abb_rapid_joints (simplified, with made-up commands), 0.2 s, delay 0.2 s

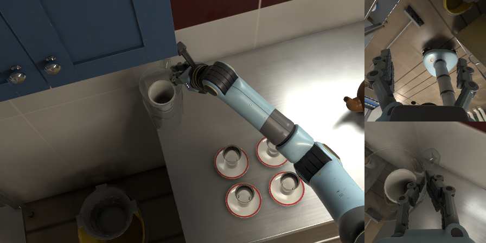R joints 33 33 81 -153 70 7, 657 -502 208, 69 -13 -71, -21 -98 -3, 3. L joints 53 0 62 0 -115 0, 614 241 181, 0 0 -100, 0 -100 0, 104. Torso joints 585. Camera 218 28 1457, 25 -31 -92, -86 -51 -7
T_ROB_R: MoveAbsJ [32.7,33.3,81.1,-152.9,70.0,7.3], v10, fine, tool0;
T_ROB_R: g_MoveTo 3.0;
T_ROB_L: MoveAbsJ [53.2,0.0,62.0,0.0,-114.9,0.0], v10, fine, tool0;
T_ROB_L: g_MoveTo 104.0;
Set_torso [584.7];

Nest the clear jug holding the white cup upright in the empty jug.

T_ROB_R: MoveAbsJ [32.0,33.0,80.4,-153.1,68.6,7.1], v20, fine, tool0;
T_ROB_R: g_MoveTo 0.0;
T_ROB_L: MoveAbsJ [53.3,0.0,61.8,0.0,-114.8,0.0], v10, fine, tool0;
